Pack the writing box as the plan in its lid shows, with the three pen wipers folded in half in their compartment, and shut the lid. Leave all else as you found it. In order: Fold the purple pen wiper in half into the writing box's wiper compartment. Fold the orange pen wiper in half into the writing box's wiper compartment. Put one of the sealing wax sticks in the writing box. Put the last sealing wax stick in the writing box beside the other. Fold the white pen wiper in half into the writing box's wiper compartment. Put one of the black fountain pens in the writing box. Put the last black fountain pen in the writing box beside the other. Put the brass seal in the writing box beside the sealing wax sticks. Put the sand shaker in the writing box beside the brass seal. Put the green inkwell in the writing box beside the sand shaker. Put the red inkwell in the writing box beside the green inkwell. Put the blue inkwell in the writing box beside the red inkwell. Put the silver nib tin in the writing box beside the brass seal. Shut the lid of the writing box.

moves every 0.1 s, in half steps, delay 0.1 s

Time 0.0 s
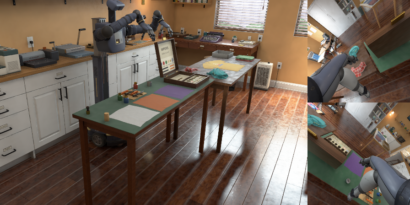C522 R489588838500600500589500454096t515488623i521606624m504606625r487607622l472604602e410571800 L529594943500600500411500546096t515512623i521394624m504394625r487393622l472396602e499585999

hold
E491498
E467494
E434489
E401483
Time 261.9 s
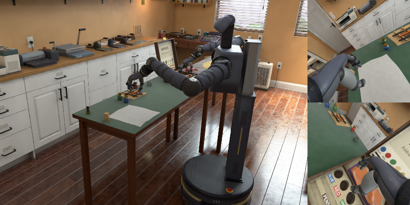C522 R569655826499600499400499496063t515508624i524586625m506586625r490540566l479539559e667586816 L476637649495599511593509463039t514480624i524426625m506426625r490460566l479461560e550606572

R429496453502478500500t500497500i500504500m500503500
R429496453502478500500t500497500i500503500m500503500
R429498453500478500500t500496500i500503500m500504500
R431498451500478500500i500503500
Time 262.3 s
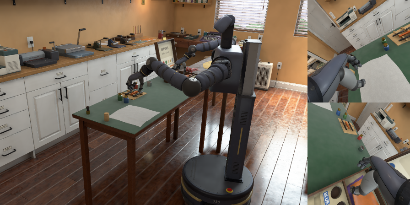C522 R554654816500600500402500480071t515504624i524590625m506590625r490540566l479539559e653592824 L476637649495599511593509463039t514480624i524426625m506426625r490460566l479461560e550606572

R431498451500478500500t500496500i500503500m500503500
R431500451500478502500i500503500m500502500
R431502451500478502500t500496500i500504500m500504500
R431500451500478500500m500503500
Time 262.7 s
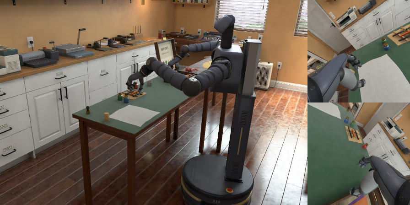C522 R539654805500600500407500464079t514500624i524594625m506594625r490540566l479539559e637599828 L476637649495599511593509463039t514480624i524426625m506426625r490460566l479461560e550606572

R430500449500476500500t501497500i500503500m500504500
R430502449500476502500
R430504449500478502500t500497500i500503500m500503500
R430504449500478500500
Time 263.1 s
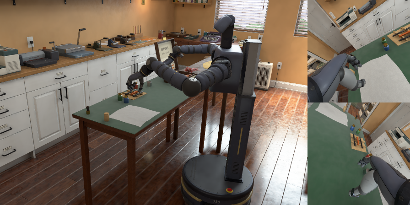C522 R524655795500600500414500449087t515496624i524598625m506598626r490540566l479539559e618607829 L475637649495599511593509463039t514480624i524426625m506426625r490460566l479461560e550606572

R430504449500478500500t500497500i500503500m500503500e411522486
R430504449500478500500e414518481
R432504449500478502500t500497500i500502500m500503500e413516475
R434506446500480502500e416516470
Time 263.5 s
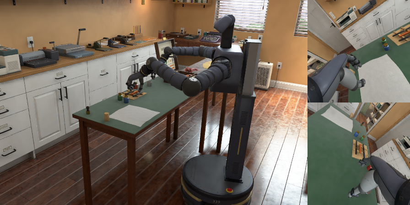C522 R509655784500600500424500435094t515492624i524602625m506601626r490540566l479539559e599611825 L475637649495599511593509463039t514480624i524426625m506426625r490460566l479461560e550606572

R434508448500480500500i500502500m500502500
R434508448500482500500t500499500
R434508448500484502500m500502500
R436508448500484502500m500501500
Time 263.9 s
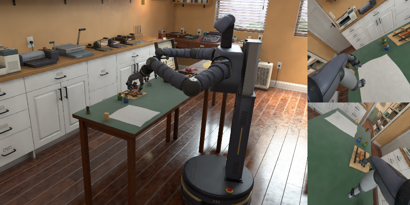C522 R495657773500600500434500425096t515490624i524603625m507603626r490540566l479539559e581614816 L475637649495599511593509463039t514480624i524426625m506426625r490460566l479461560e550606572

R438510448500486500500
R438512448500488500500
R440516447500488502500
R442524449500490502500
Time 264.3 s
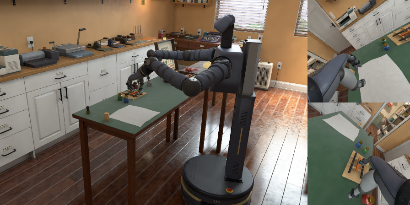C522 R482660762501600500442500419096t515490624i524602625m507604626r490540566l479539559e567617804 L475637649495599511593509463039t514480624i524426625m506426625r490460566l479461560e550606572

R445532450500492502500
R449534453500492502500
R457532460500494502500
R470522472
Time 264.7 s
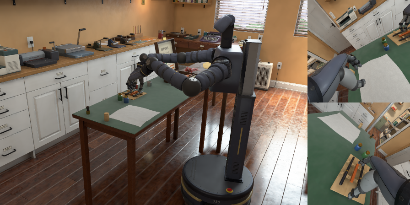C522 R470666751500600500447500415096t515490624i524602625m507604626r490540566l479539559e556619790 L475637649495599511593509463039t514480624i524426625m506426625r490460566l479461560e550606572

R482514483500498500500
R492506493
hold
R500500500
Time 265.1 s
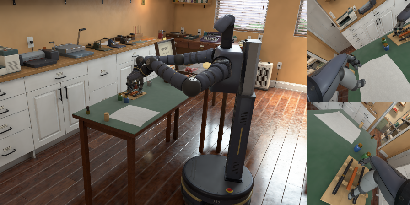C522 R467669748500600500449500414096t515490624i524602625m507604626r490540566l479539559e553619786 L475637649495599511593509463039t514480624i524426625m506426625r490460566l479461560e550606572

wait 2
R500502500
R500506500e500496502
R502510498
R502514498
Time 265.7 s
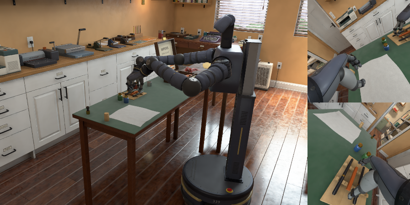C522 R467670748500600500448500414096t515490624i524602625m507604626r490540566l479539559e553619786 L476637649495599511593509463039t514480624i524426625m506426625r490460566l479461560e550606572

R502518498
R500518498
R500516500
R500512500502502502500
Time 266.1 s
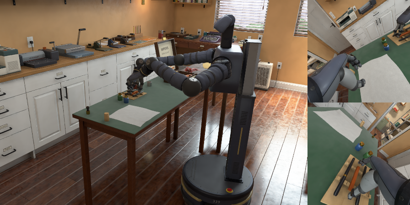C522 R467673747500600500448500414096t515490624i524602625m507604626r490540566l479539559e553621785 L475637649495599511593509463039t514480624i524426625m506426625r490460566l479461560e550606572

R500508500
R502504500500500500500
hold
R500500500
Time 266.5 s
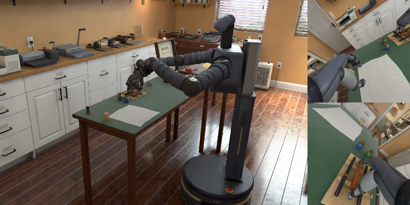C522 R467675747500600500448500415096t515490624i524602625m507604626r490540566l479539559e554621786 L476637649495599511593509463039t514480624i524426625m506426625r490460566l479461560e550606572

hold
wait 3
Rt500511501i500494500m500492500
Rt500514501i500490500m500489500
Ri500490499m500489499
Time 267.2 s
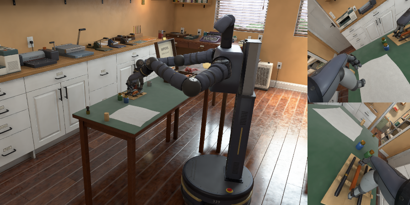C522 R467675747500600500448500415088t515496625i524598626m506599626r490540566l479539559e554621785 L475637649495599511593509463039t514480624i524426625m506426625r490460566l479461560e550606572

Rt500501501i499502500m500501500
Rt500507502i499503501m500498500r500500498l500500499
Rt500513502i499501501m500495500r500500497l501500497
Ri499495501r500500497
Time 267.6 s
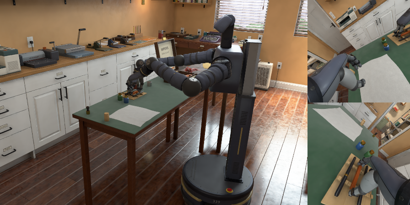C522 R467675747500600500448500415086t515498625i524598626m506599625r490540565l478539558e554621785 L475637649495599511593509463039t514480624i524426625m506426625r490460566l479461560e550606572

Ri499494501m500493500r500500497l501501497
Rm501492501r500500497
Rr500500497l500500498
Ri499499500m501491500r500500497l500500498
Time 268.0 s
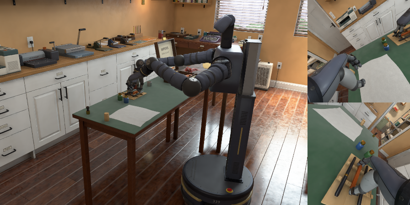C522 R467675747500600500448500415083t515499625i524594627m506600625r490540561l479540555e554621785 L476637649495599511593509463039t514480624i524426625m506426625r490460566l479461560e550606572

hold
Rt499510501r500501497l500501498
R500496500
R500492500
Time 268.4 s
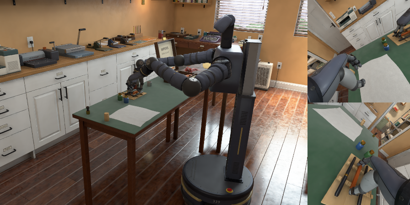C522 R467675747500600500448500415083t515499625i524595626m506600625r490541557l479541552e554621785 L475637649495599511593509463039t514480624i524426625m506426625r490460566l479461560e550606572

R500486500r500501499l500501499
R500482500
R504478501
R508474500r499501499
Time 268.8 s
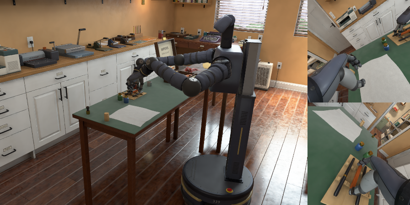C522 R467671747500600500448500415083t515499625i524595626m506600625r490542557l478542551e554620787 L475637649495599511593509463039t514480624i524426625m506426625r490460566l479461560e550606572

R513472501
R516470501
R516476499
R512482500
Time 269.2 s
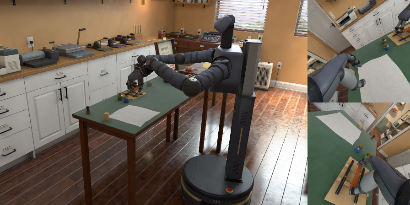C522 R470666747500600500448500415083t515499625i524595626m506600625r490542556l478542551e556618791 L476637649495599511593509463039t514480624i524426625m506426625r490460566l479461560e550606572

R506490499
hold
hold
Rt498510500r500501500
hold
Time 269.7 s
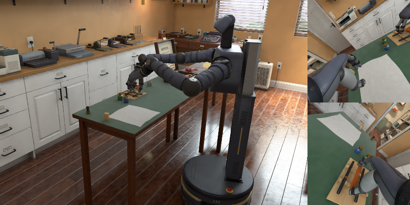C522 R471664747500600500448500415083t515499625i524595626m506600625r490542556l478542551e556618792 L475637649495599511593509463039t514480624i524426625m506426625r490460566l479461560e550606572

hold
Rt500511501i499498500m502490501
R503498504
R510496510
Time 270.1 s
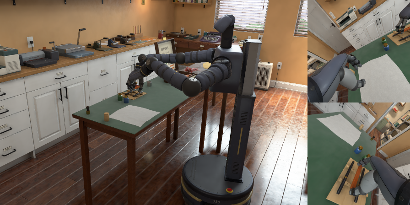C522 R471664747500600500448500415082t514499625i524594626m506600625r490543556l478542551e556618792 L475637649495599511593509463039t514480624i524426625m506426625r490460566l479461560e550606572

R521494520
R533492532e527496539
R544488544i498498500m500489500e537492552
R552484553
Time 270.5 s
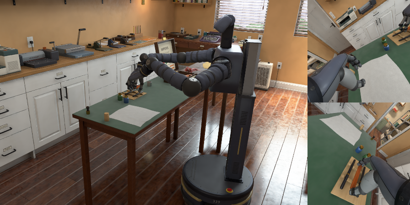C522 R476663752500600500448500415082t514499625i524594626m507600626r490543556l478542551e562617800 L475637649495599512593509463039t514480624i524426625m506426625r490460566l479461560e550606572

R556484556500498498500
R558484555
R560484553
R560486553
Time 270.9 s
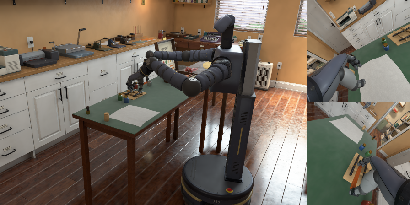C522 R488660764500600500449500414082t514499625i524593626m506599625r490543556l478542551e574616811 L475637649495599512593509463039t514480624i524426625m506426625r490460566l479461560e550606572

R560488553
R560490553
R562494553498498498500e563490536
R562496551e564486534
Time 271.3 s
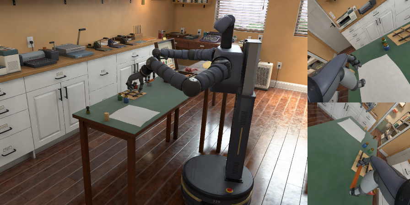C522 R501657775500600500449500414082t514499625i524593626m506599625r490543556l478542551e588615820 L475637649495599512593509463039t514480624i524426625m506426625r490460566l479461560e550606572

R562498551
R562500551
R563500548
R563500548500498500500
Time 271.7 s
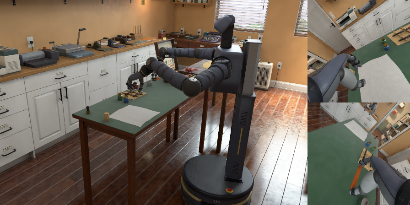C522 R514657786500600499449499414082t514499625i524593626m506599625r490543556l478542551e602612826 L475637649495599512593509463039t514480624i524426625m506426625r490460566l479461560e550606572

R565500548
R565500548
R567500547498500498500
R567500547t501512501
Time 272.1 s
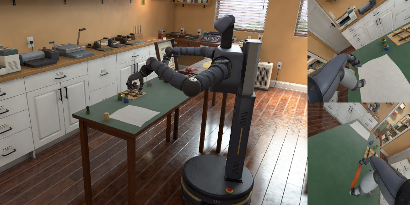C522 R528657796499600499450499413082t514499625i524593626m506599625r490543556l478542551e617608829 L476637649495599512593509463039t514480624i524426625m506426625r490460566l479461560e550606572

R567500545498498500500
R567500545
R569500545
R570500543
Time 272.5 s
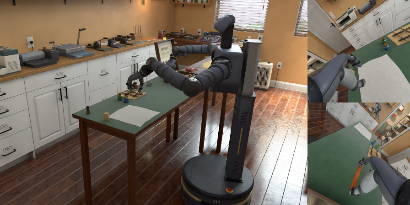C522 R542657806499600498451498413082t515499625i524593626m506599625r490543556l478542551e632602829 L475637649495599512593509463039t514480624i524426625m506426625r490460566l479461560e550606572

R570500543498498498500
R568500543
R568500543
R570500543
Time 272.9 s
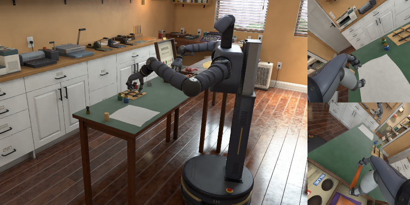C522 R557657815499600497451497413082t515499625i524593626m506599625r490543556l478542551e643594827 L476637649495599512593509463039t514480624i524426625m506426625r490460566l479461560e550606572

R570500543498500500500e550474484
R570500543
R568500543t499512501i499499500m502489500
R568500541
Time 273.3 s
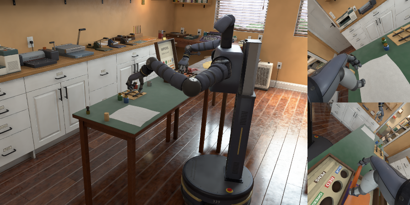C522 R572657824499600496451496413082t515499625i524593626m506599625r490543556l478542551e653589823 L476637649495599512593509463039t514480624i524426625m506426625r490460566l479461560e550606572

R568500541
R570500541
R570502541
R567504539
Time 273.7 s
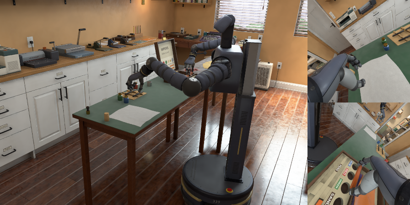C522 R587657833499600496451496413082t515499625i524593626m507599625r490543556l478542551e660585820 L476637649495599512593509463039t514480624i524426625m506426625r490460566l479461560e550606572

R567510539
R567516537
R569520537
R569524537
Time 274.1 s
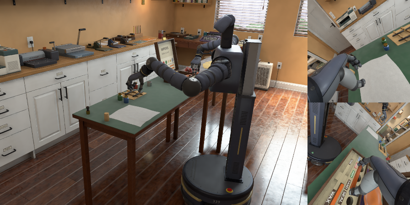C522 R601659841499600496451496413082t515499625i524593626m507599625r490543556l478542551e664583817 L476637649495599512593509463039t514480624i524426625m506426625r490460566l479461560e550606572

R565524536
R557524531
R546518523
R530512514
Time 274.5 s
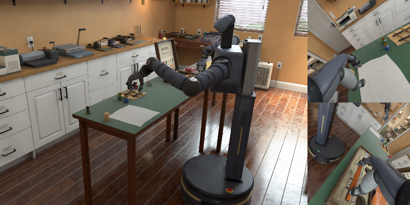C522 R614665848499600496451496413082t515499625i524593626m507599625r490543556l478542551e665584817 L476637649495599511593509463039t514480624i524426625m506426625r490460566l479461560e550606572

R516506509
hold
hold
hold
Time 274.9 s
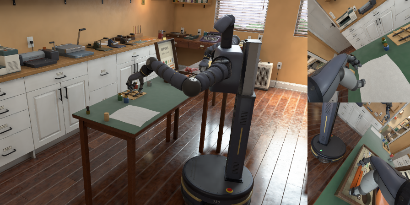C522 R617666850499600496451496413082t515499625i524593626m507599625r490543556l478542551e665585817 L476637649495599511593509463039t514480624i524426625m506426625r490460566l479461560e550606572

hold
R500502498
R500506498
R502508498500498500500
R502512500
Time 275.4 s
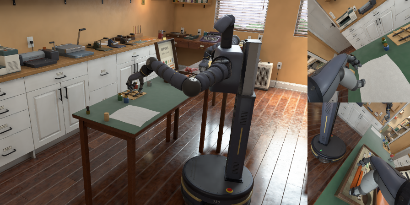C522 R617667849499600496452496412082t515499625i524593626m507599625r490543556l478542551e664585817 L476637649495599511593509463039t514480624i524426625m506426625r490460566l479461560e550606572

R502514500
R502512498
R502510498
R500510498
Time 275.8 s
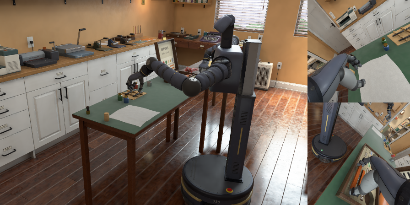C522 R618669849499600496452496412082t515499625i524593626m507599625r490543556l478542551e664585818 L476637649495599511593509463039t514480624i524426625m506426625r490460566l479461560e550606572

R500508500
R500506500
hold
R500502500
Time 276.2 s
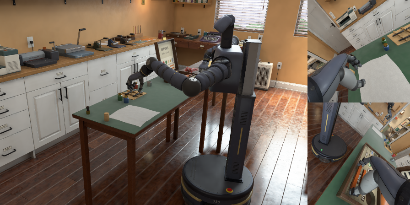C522 R618671849499600496452496412082t515499625i524593626m507599625r490543556l478542551e663586818 L476637649495599511593509463039t514480624i524426625m506426625r490460566l479461560e550606572

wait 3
Rt499506500m500495500
Rt500499500i500499500m500499500
Rt500498500i500502500m500501500
Rt500498500i500504500m501503500
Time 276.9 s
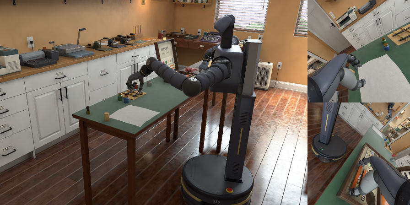C522 R618671849499600496452496412084t515497624i524593626m506600625r490543556l478542551e663586818 L475637649495599511593509463039t514480624i524426625m506426625r490460566l479461560e550606572

Rt500499500
hold
Rm500499500
Rm500498500
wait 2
R500498500
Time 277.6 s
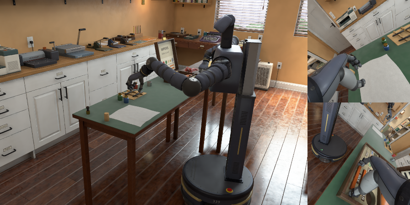C522 R618671849499600496452496412088t515496624i523597626m507601625r490543556l478542551e663586818 L476637649495599511593509463039t514480624i524426625m506426625r490460566l479461560e550606572

R500496500
R500494500i501500500
R500490498
R500484498
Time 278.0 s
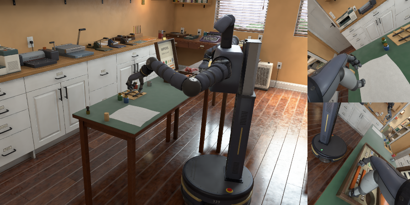C522 R618670849499600496452496412088t515496624i524597626m507601625r490543556l478542551e664586818 L476637649495599511593509463039t514480624i524426625m506426625r490460566l479461560e550606572

R500480500i500499500m500499500
R498478498500502500500t500499500i500501500r500499502l500499501
R493476495500504500500t501500500i500501499m499497500r500497510l501497508
R484474493500506500500t500505501i499501500m499498500r500498509
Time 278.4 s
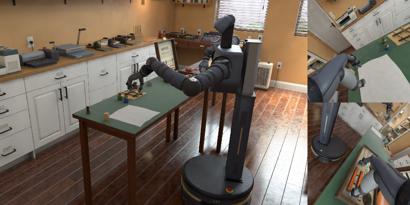C522 R617665849499600496451496413088t515495624i524597626m507599625r490541560l478540554e665584816 L476637649495599511593509463039t514480624i524426625m506426625r490460566l479461560e550606572

R476470491500510502500t500503500i500499499m500497500
R471470488500512502500t500502500i500499500m500499500
R471472488500512502500t500505500i500497500m500497500r500500499l500500499
R478480490500510500500t500501500i500499500m500499500r500500501l500500501
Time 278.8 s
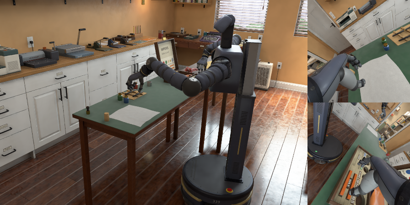C522 R611659846498600497445496417081t515500625i524596626m506597625r490541565l479539559e667582815 L476637649495599511593509463039t514480624i524426625m506426625r490460566l479461560e550606572

R487488495500506500500t500505500i500497500m500496500r500500499l500501500
R495494497t500500499i500501500m500499500r500500501l500500501
Rt500498500i500500499m500499500
R500500500t500496500
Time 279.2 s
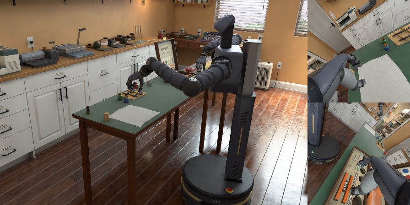C522 R609657846498600497442496418077t515502624i524594625m506594625r490541566l478539559e668581814 L476637649495599511593509463039t514480624i524426625m506426625r490460566l479461560e550606572

hold
Ri500500501
Ri500500501
R496498499
R487498495500502500500
